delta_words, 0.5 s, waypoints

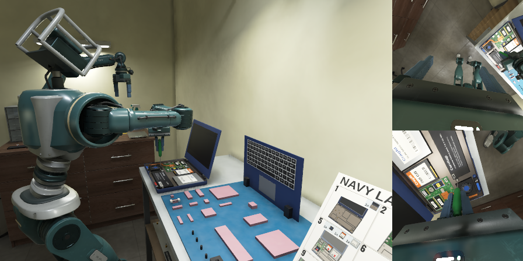R -195 358 1179, 0 100 1, -99 0 -16, 17. L -430 84 1362, 0 100 0, 79 0 -62, 110. Base. Camera 490, 0 21 98, 100 1 0

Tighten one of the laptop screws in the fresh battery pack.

R down 8 near 4 tipaway 0 close 16 L right 0 B500501500
